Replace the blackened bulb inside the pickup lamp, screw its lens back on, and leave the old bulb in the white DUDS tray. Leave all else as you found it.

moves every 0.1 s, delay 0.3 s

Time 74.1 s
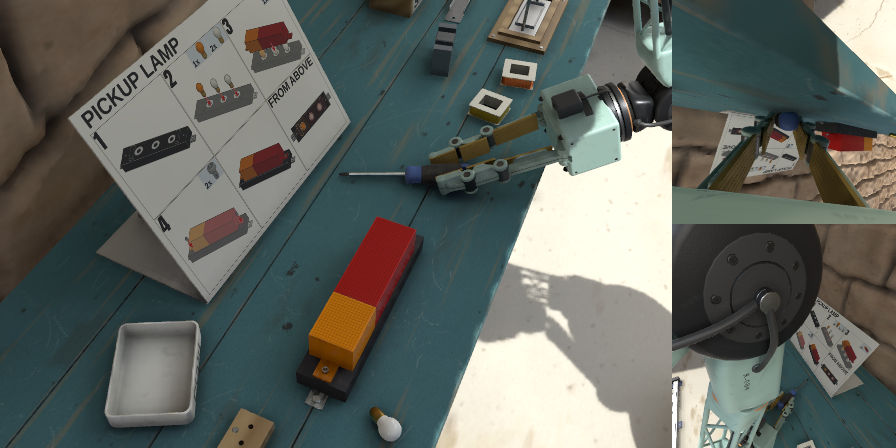C547 R546692454407534489512500401037e596549473

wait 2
R500490500
R499479498498499500500
R495475490491496501500
R490478483484491503500
R487480477479487505500
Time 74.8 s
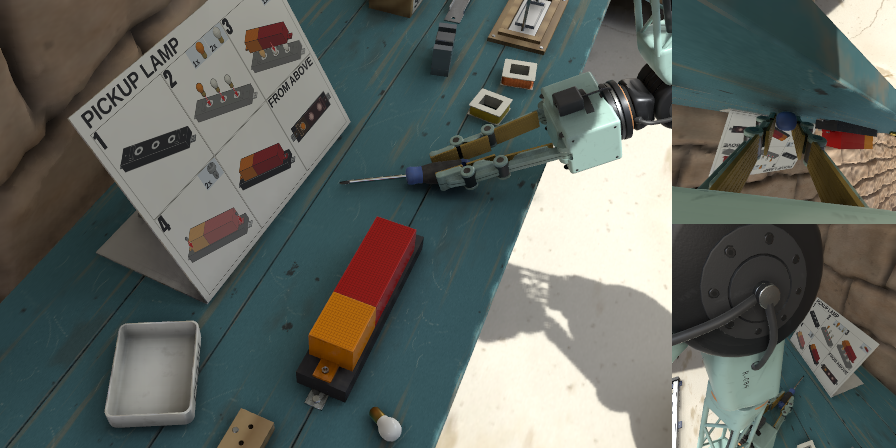C547 R546690454407534488512500401032e596548473

R487478473476483506500
R486477471476479505500
R485477470478476504500
R486478470481473503500
R486479470484472502500
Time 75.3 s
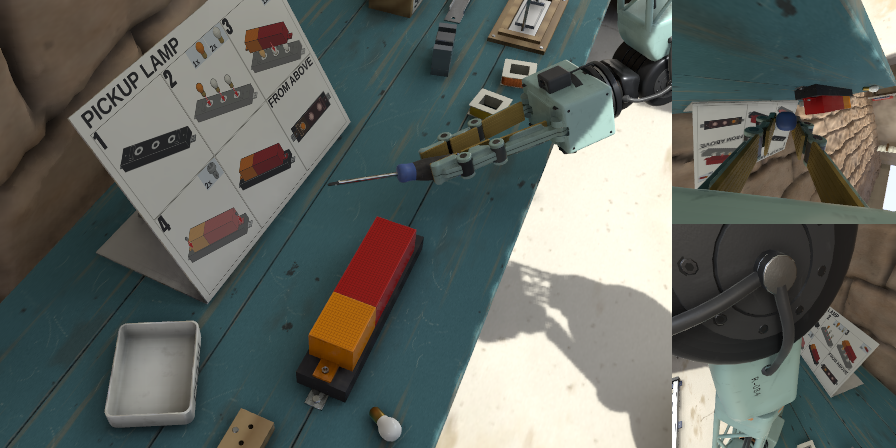C547 R540678443410521463530469410032e600543479

R486479470489471501500
R486480470494470501500
R486481471499470501500
R486483471503471500500
R487484471507473499500
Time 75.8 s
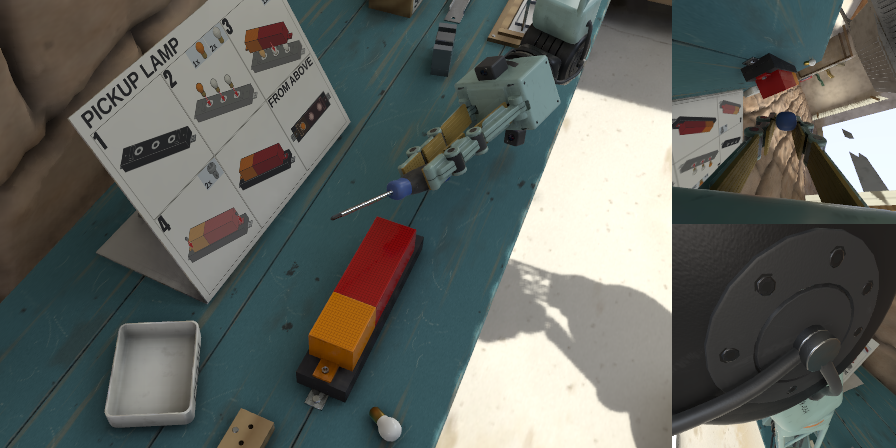C547 R531666427439502421568449447032e601548486

R486485472511476499500
R486486472514478499500
R487486472517479499500
R487486473520481499500
R486485474522482499500
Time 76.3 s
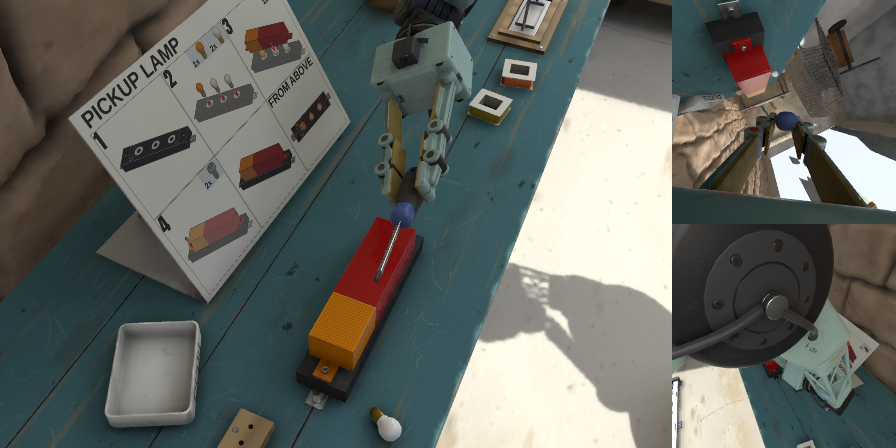C547 R524657412489514402586451484032e597549476

R486485473524484499500
R486486473525486499500
R487486472527488500500
R486486473528490501500
R486487472529492502500
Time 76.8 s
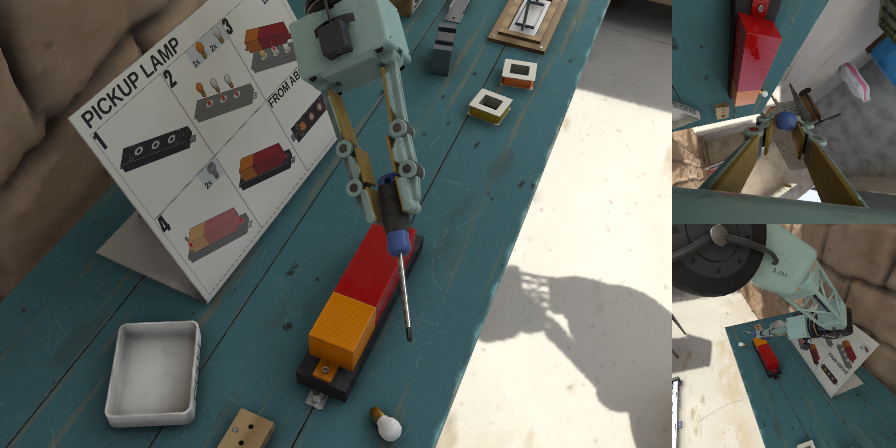C547 R517650398524550417587451496032e593542454

R485488472529493502500
R486489471530495504500
R485489471531497505500
R485489470531499507500
R484491471530500509500
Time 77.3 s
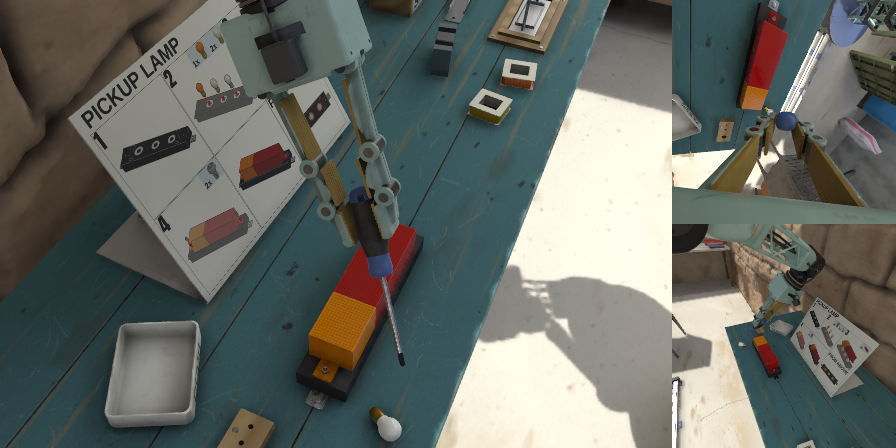C547 R509643384535583457589456485032e592537425

R486492472528500510500
R487493474525501511500
R489500478521501509500
R492508483517501507500
R496516490510501504500
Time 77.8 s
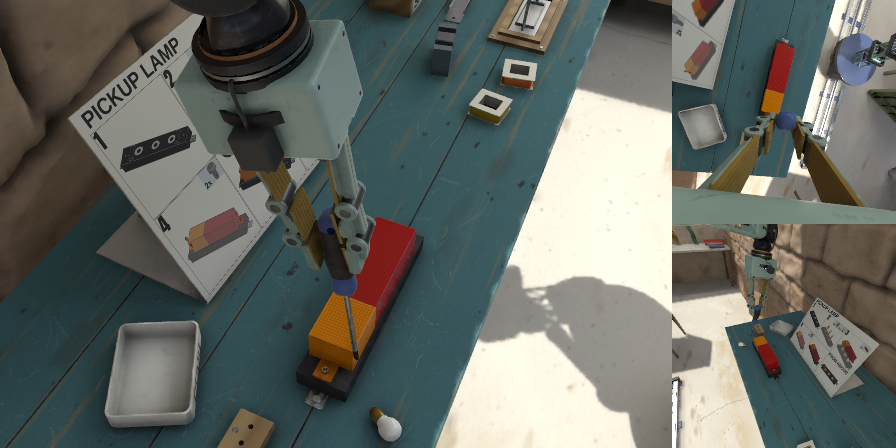C547 R500637370523597506593480468032e595538393

R500517497
R501512500
hold
hold
hold
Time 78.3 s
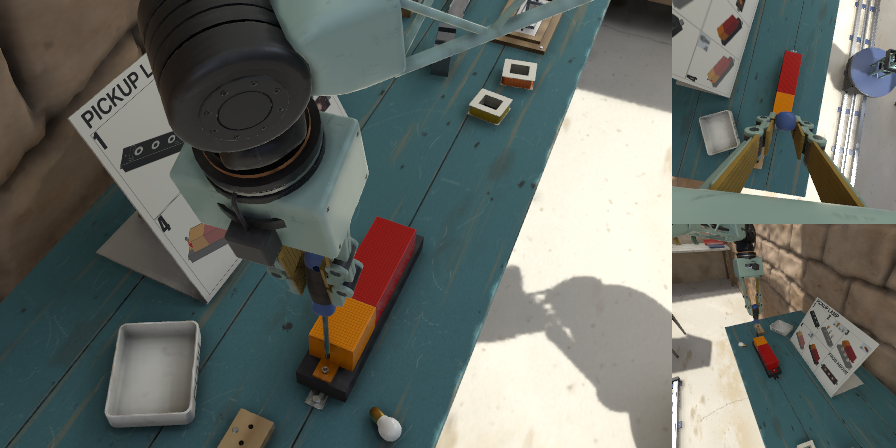C547 R497642364515596525593496463032e596546377

R500506500500500501500
R500512500501500502500
R501512500501499502500
R500508500
R500505500
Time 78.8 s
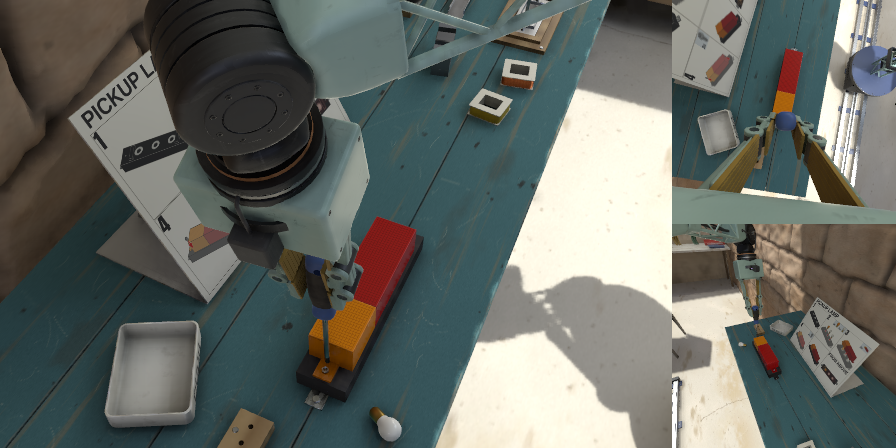C547 R497644364514596525593496463032e597545378

R499506500498500501500
R501504502494500503500
R503502504488500506500
R504502505483500507500
R504502505480500507500
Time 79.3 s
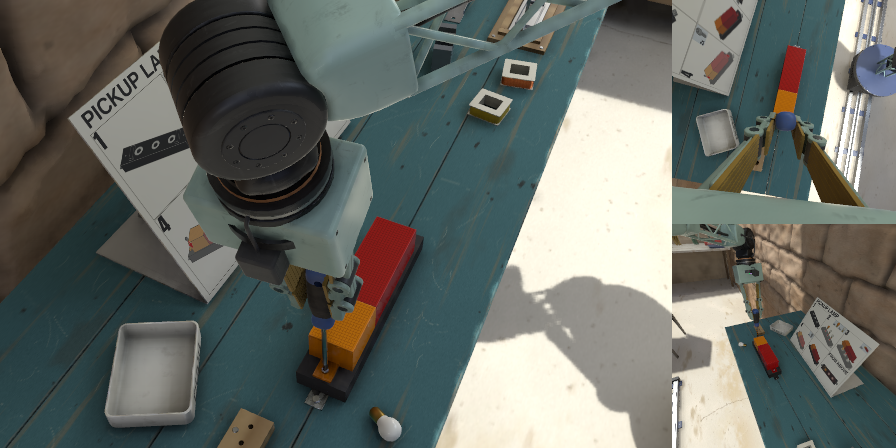C547 R497648364512596525593498464032e597543377

R503502504484490504500
R502501502491474500500
R500501500496463498500
R500501499499460498500
R501501500499458498500
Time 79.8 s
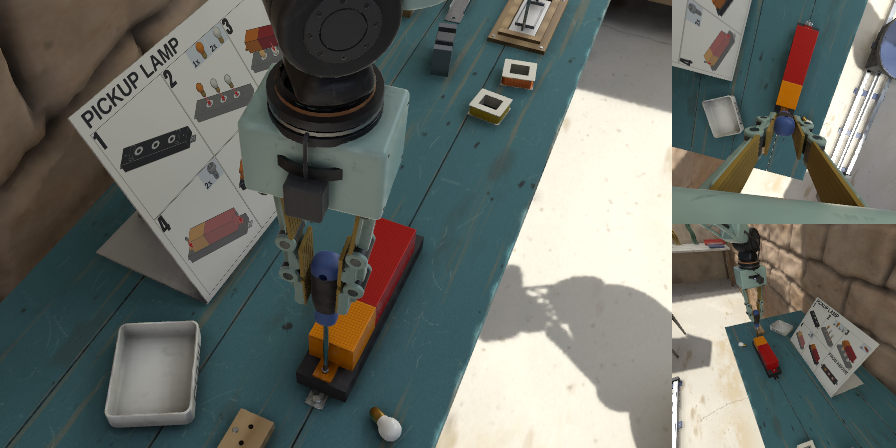C547 R499648367498600502597502475031e604516389

R501501500499458498500
R500501500499459498500
R501501500500460498500
R500501500500460498500
R500501500500460498500
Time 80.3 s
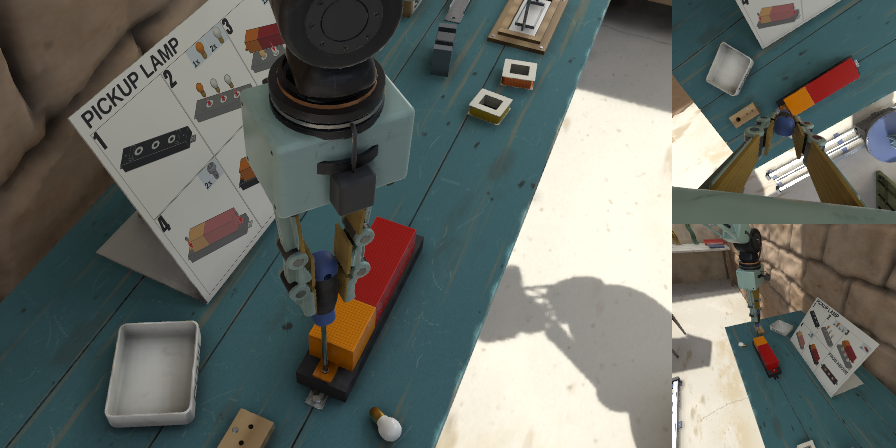C547 R498648367498600500587501549031e605515391

R500501501500459498500
R500501501501459499500
R500501501501459499500
R500501501501459499500
R500501501501460499500
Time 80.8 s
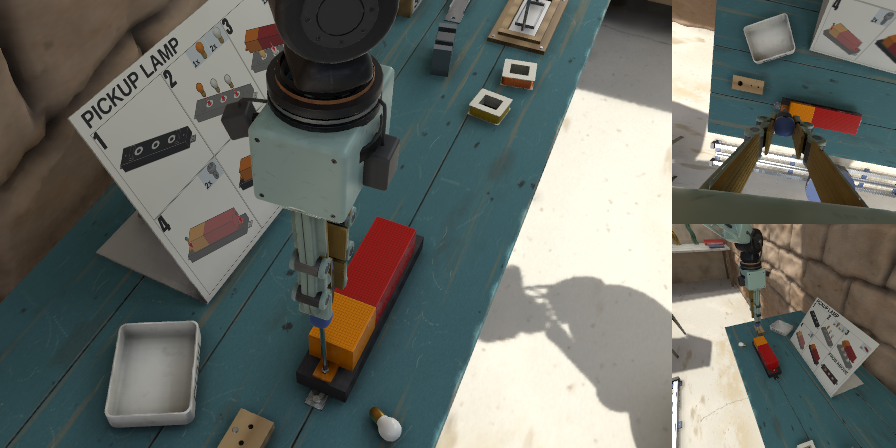C547 R498648367499600499529501596031e604515391

R499501501502460499500
R499501500502460500500
R499501501502460500500
R499501501501460500500
R499501501501459500500
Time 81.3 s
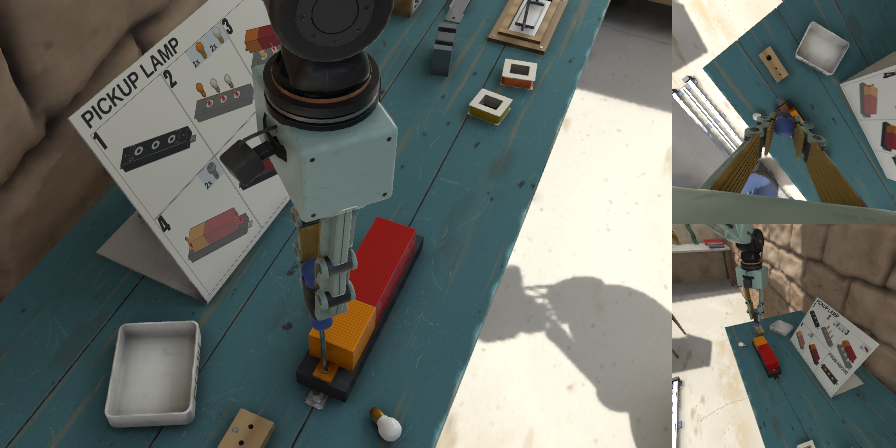C547 R498648366500600499455501589031e604516392

R499501501501458501500
R499501500502459501500
R498501500502460501500
R498501500501460501500
R499501501500459502500
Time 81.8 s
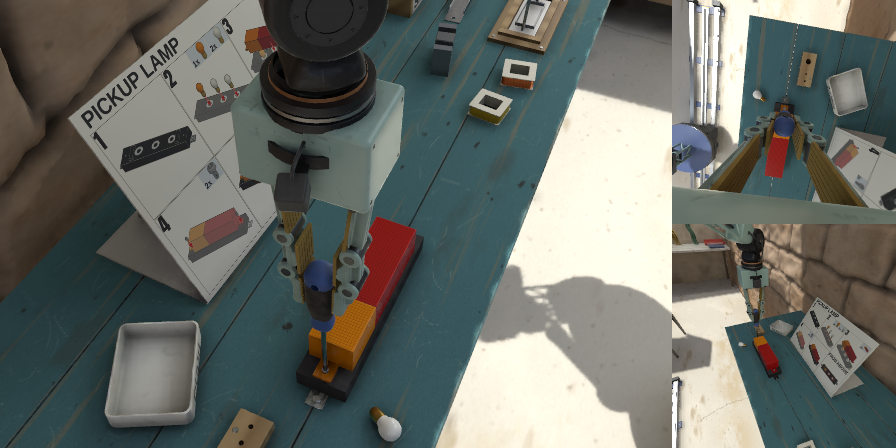C547 R498648366500600499406501533031e603517392

R499501500500460502500
R498501499501459502500
R498501499501459501500
R498501500500459501500
R499501500499459502500
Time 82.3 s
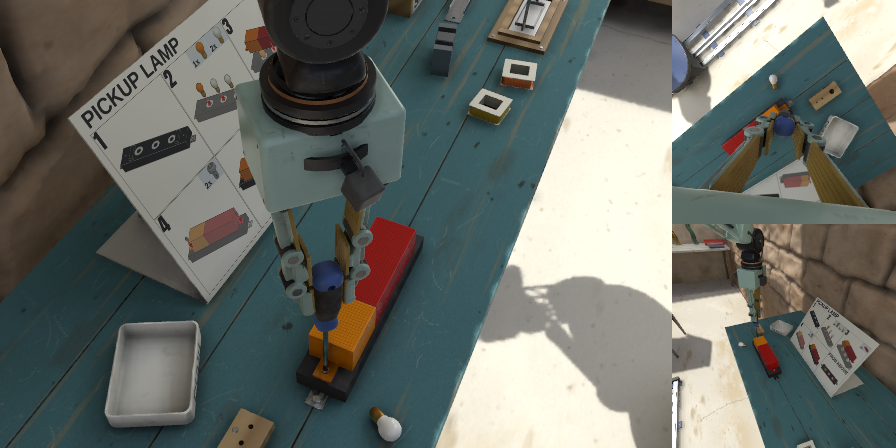C547 R498648366501600499408501460031e603517391

R499501499499460502500
R499501499500460501500
R498501499500460501500
R499501499499464501500
R499501499499480501500
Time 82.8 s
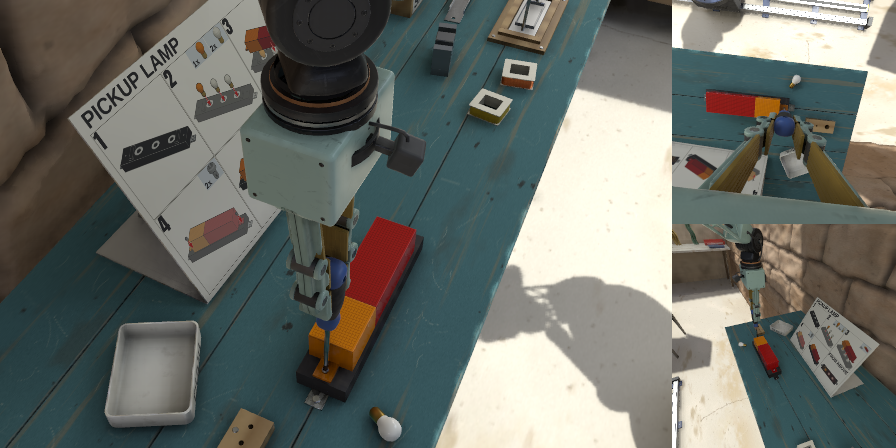C547 R499648366501600500462501408031e604517391

R499501499499494501500
hold
R499501499
R498500499
R499498500
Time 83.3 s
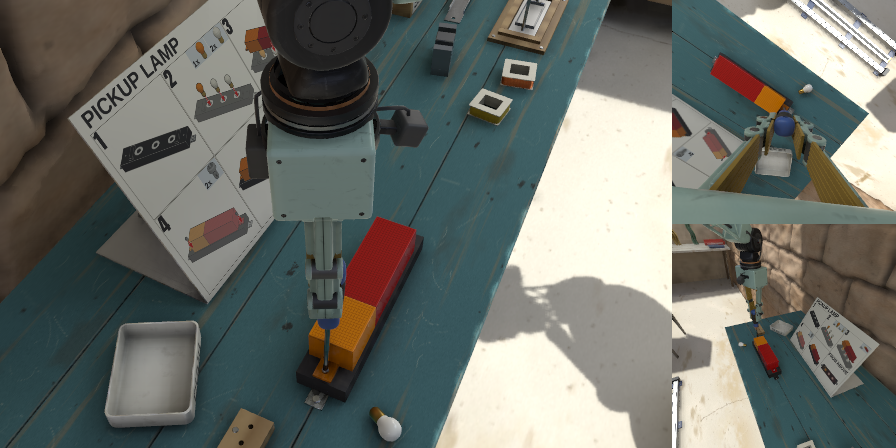C547 R499648366500600501502501400031e604517390

R500496501499505501500
R500496501499520501500
R500497500499534500500
R500499500499540500500
R500500500500540499500
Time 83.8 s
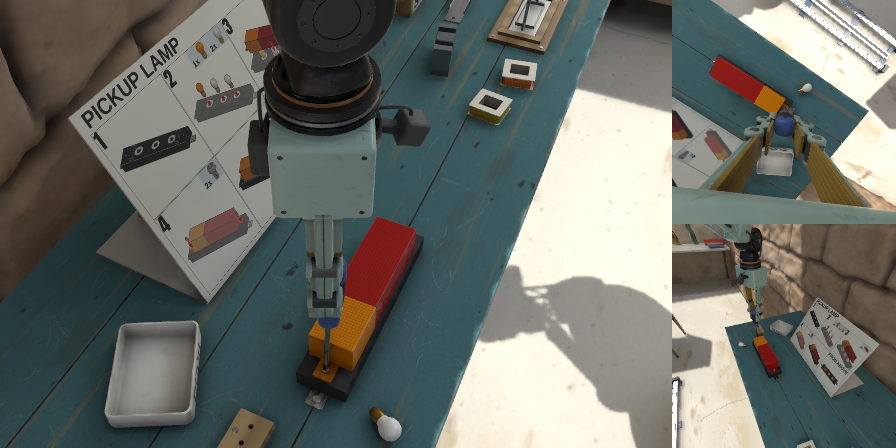C547 R499647366500600500496500400031e604516390

R500499499500540500500
R500500499500540500500
R500499499500540500500
R499500500500540500500
R500500500500540499500
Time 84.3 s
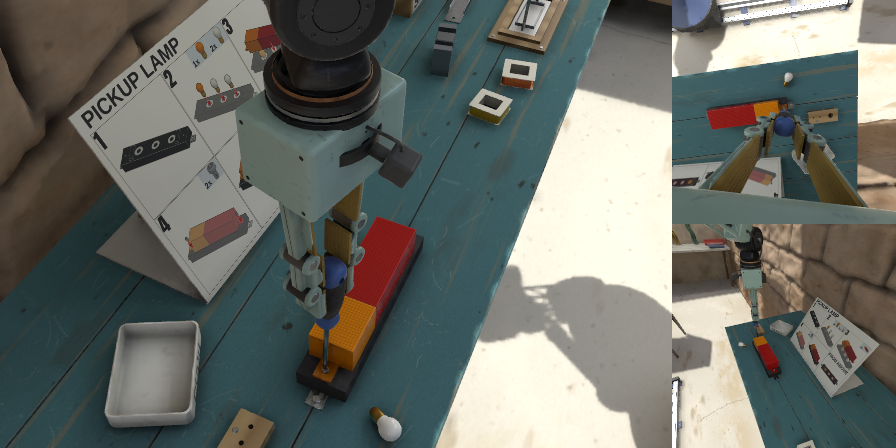C547 R499647366500600500429500430031e604515391

R500500500500541500500
R499500499500541500500
R499500499500540500500
R500500500500540500500
R500499500500541500500
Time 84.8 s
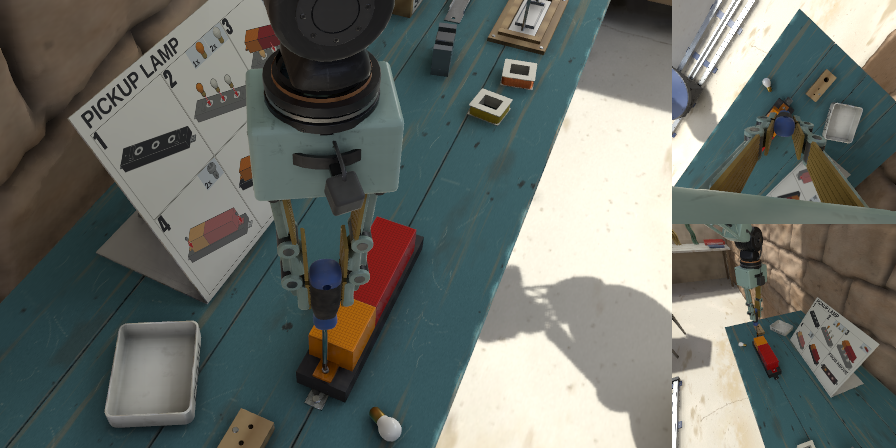C547 R499647366500600500400500499031e604515391

R499499500500540500500
R499500500500540500500
R500500500500540500500
R500499500500540500500
R500499500500541500500
